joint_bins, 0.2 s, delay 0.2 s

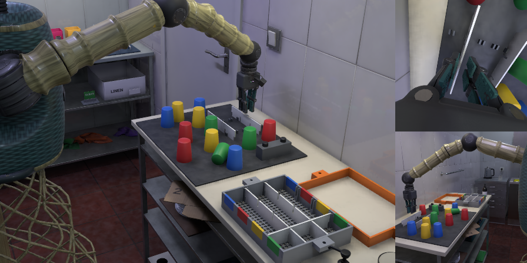R joints 113 -16 23 56 -18 -58 111, 905 155 89, 0 0 -100, -98 -21 0, 19. Torso joints 687. Base. Camera 227 -1512 841, 25 87 -44, 96 -27 1

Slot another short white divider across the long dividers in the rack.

124 127 126 126 128 130 128 43 128 128 128 128
